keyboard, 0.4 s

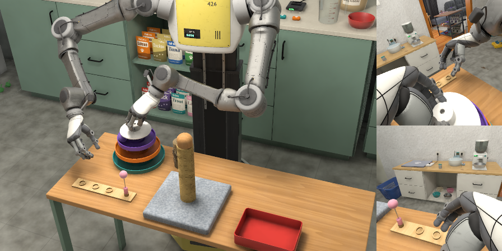R -417 1145 1529, 56 80 -22, -37 0 -93, 44, tips 14 20 134, 26 81 135, 6 81 135, -11 44 71. L -256 1094 1626, -27 95 17, 60 3 80, 29, tips 15 -28 134, 27 -73 136, 6 -72 135, -11 -46 60. Camera 1988, -2 56 83, 100 4 0

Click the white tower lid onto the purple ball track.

L> x14
